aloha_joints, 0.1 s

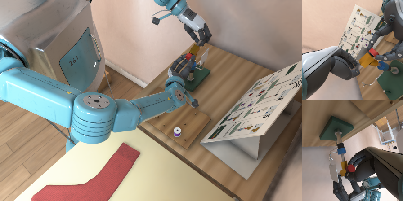R joints 93 11 -119 74 34 40 -80, 517 148 956, 37 89 28, -70 46 -54, 22, tips 15 27 124, 24 64 125, 6 65 125. L joints 122 56 -117 126 41 -57 58, 544 220 990, 33 21 -92, -87 44 -21, 12, tips 17 -32 124, 25 -59 126, 6 -59 125. Torso joints 260. Base. Camera 607 -470 1507, -24 56 -79, 95 31 -7
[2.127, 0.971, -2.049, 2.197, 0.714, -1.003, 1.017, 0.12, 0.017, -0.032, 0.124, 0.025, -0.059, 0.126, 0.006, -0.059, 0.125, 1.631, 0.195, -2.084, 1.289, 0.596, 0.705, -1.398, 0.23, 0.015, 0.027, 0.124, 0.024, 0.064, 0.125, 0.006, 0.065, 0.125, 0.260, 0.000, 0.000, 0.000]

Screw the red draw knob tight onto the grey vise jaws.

[2.124, 0.969, -2.049, 2.196, 0.710, -1.001, 1.020, 0.00, 0.021, -0.050, 0.118, 0.023, -0.050, 0.122, 0.006, -0.050, 0.122, 1.517, 0.086, -2.095, 0.983, 0.643, 1.125, -1.023, 0.07, 0.018, 0.042, 0.120, 0.023, 0.056, 0.123, 0.006, 0.057, 0.122, 0.260, 0.000, 0.000, 0.000]
